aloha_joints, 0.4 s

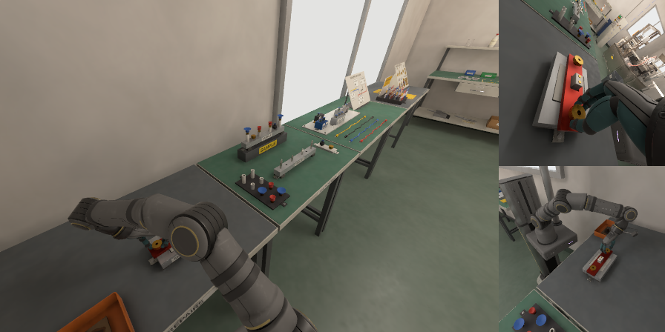R joints -12 48 33 65 -43 106 150, 479 158 65, 0 0 -100, -30 -95 0, 21, tips 9 21 104, 20 54 106, 4 55 105. Torso joints 496. Base. Camera 15 112 625, 69 -44 -58, -54 -84 0
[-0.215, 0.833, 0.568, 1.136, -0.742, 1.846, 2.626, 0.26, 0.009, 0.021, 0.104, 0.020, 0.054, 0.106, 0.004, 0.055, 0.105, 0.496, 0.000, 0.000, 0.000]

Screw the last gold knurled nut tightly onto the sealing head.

[-0.240, 0.846, 0.526, 1.094, -0.698, 1.870, 2.658, 0.07, 0.022, 0.045, 0.096, 0.017, 0.037, 0.100, 0.004, 0.050, 0.102, 0.496, 0.000, 0.000, 0.000]
